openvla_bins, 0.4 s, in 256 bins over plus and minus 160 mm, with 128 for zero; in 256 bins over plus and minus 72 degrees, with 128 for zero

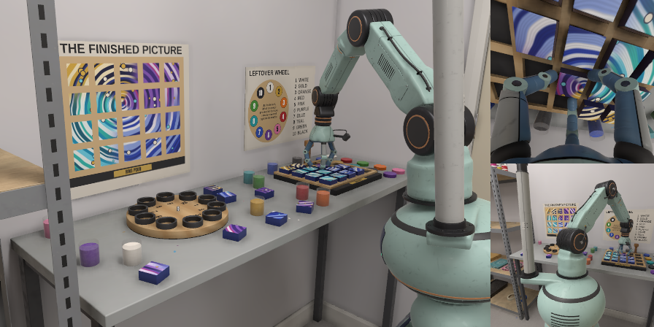R 276 6 1607, -2 97 24, -86 11 -49, 54, tips 0 -34 146, 31 18 147, -31 18 146. Base. Camera 1297, 2 -97 -25

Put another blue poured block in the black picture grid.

124 110 121 128 126 128 110 128 124 128 130 128 128 126 129 128 128 128 128
